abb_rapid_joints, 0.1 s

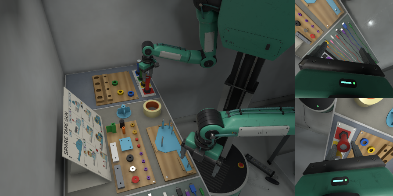R joints -20 -6 56 120 13 -104 48, 170 -516 117, 0 0 -100, 98 -18 0, 49. L joints 72 15 -87 73 74 -83 59, 652 32 253, 0 0 -100, 0 100 0, 110. Torso joints 930. Base. Camera 1105 118 929, -62 -42 -66, -57 82 1
T_ROB_R: MoveAbsJ [-19.6,-5.7,56.1,120.4,13.5,-104.2,48.2], vmax, fine, tool0;
T_ROB_R: g_MoveTo 49.0;
T_ROB_L: MoveAbsJ [72.0,15.3,-87.5,73.5,73.9,-83.0,58.9], vmax, fine, tool0;
T_ROB_L: g_MoveTo 110.0;
Set_torso [930.2];
Set_base [0.0,0.0,0.0];

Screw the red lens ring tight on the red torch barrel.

T_ROB_R: MoveAbsJ [-25.4,-1.5,51.5,120.1,19.5,-101.8,33.9], vmax, fine, tool0;
T_ROB_R: g_MoveTo 51.8;
T_ROB_L: MoveAbsJ [72.0,15.3,-87.5,73.7,73.8,-83.0,59.0], vmax, fine, tool0;
